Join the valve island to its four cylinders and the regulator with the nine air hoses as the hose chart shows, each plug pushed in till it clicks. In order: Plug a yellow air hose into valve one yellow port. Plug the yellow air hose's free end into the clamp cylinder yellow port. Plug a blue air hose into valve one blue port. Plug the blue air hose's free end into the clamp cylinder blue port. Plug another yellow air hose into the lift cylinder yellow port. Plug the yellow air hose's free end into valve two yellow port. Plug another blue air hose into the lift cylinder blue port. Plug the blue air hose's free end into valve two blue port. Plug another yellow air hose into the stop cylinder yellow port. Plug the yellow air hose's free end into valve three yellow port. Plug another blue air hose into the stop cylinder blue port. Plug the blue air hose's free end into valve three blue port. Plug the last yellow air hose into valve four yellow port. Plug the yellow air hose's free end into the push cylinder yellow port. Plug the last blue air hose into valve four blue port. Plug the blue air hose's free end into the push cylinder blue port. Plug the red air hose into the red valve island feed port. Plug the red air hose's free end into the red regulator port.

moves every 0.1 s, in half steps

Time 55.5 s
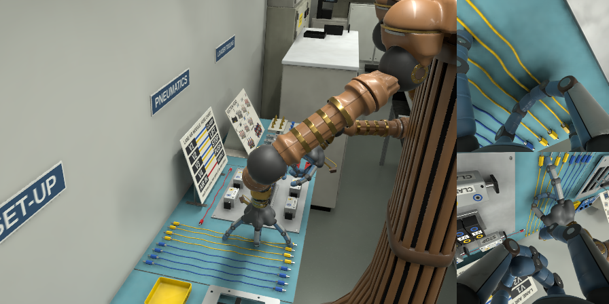C526 R568712627436567463442426467000t500520645i530500679m500477612r470500679e717659665 L536761589500600500517500599000t500507664i629500670m500493663r372500670e530630505

L497444499500504500500i492500504r508500505e488472484
L498434501500506500500i492500504r509500504
L496424500500508500500i493500504r508500504
Rt500515476 L493410500500510500500
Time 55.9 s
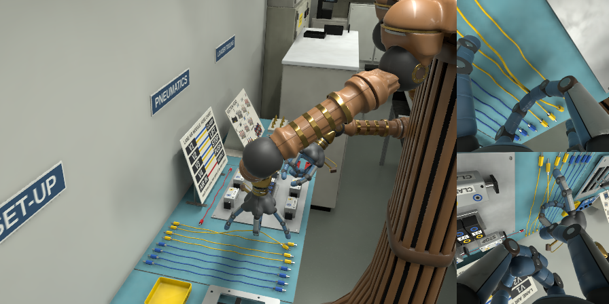C526 R568711627436567463442426467000t500520644i530500679m500477612r470500679e717659665 L535747589500600500521500598000t500507664i620500675m500493663r382500676e526622501

L489398502499512498500i496500502
Rt500514478 L489394502499512498500
L489394502499512498500i498500501
L487394501499512498500e478430488
